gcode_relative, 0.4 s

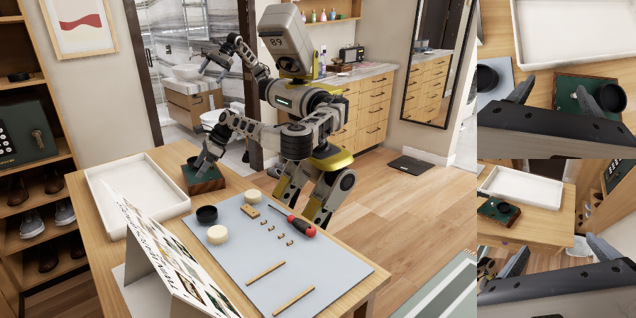R 266 -391 1155, 73 7 -67, 38 -86 33, 110. L 507 57 923, 60 -16 -78, -25 -97 0, 81. Base. Camera 751 995 1408, -36 -83 -43, -90 43 -8

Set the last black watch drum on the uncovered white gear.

T2 G91 G1 X22.0 Y97.4 Z-6.0 A0.2 B0.1 C8.8 S88.8
